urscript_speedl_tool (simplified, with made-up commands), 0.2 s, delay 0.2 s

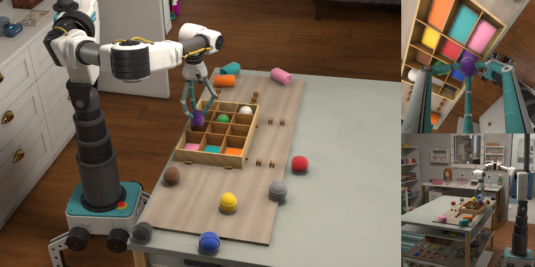R -59 1035 1665, 0 100 0, -97 0 24, 36, tips 0 -24 198, 21 13 199, -21 13 199. Base. Camera 1158, -2 56 83, 100 4 0

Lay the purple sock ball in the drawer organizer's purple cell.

speedl(in_tool([0.000, 0.000, 0.056, 0.00, 0.00, 0.00]), a=5)
rq_move(223)
set_thumb([0.000, 0.000, 0.000])
set_index([0.000, 0.000, 0.000])
set_middle([0.000, 0.000, 0.000])
set_base([0.000, 0.000, 0.00])
